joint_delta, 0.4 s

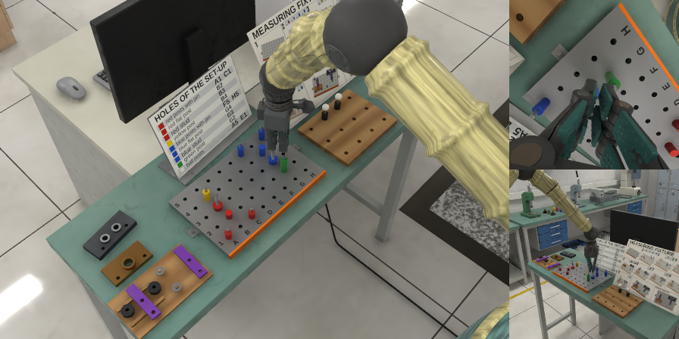R joints 120 -8 -15 86 28 -38 119, 838 -271 103, 0 0 -100, -61 79 0, 6. Torso joints 767. Camera 136 357 1212, 48 -38 -79, -64 -77 -3

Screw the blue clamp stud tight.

R498501500497502495504514
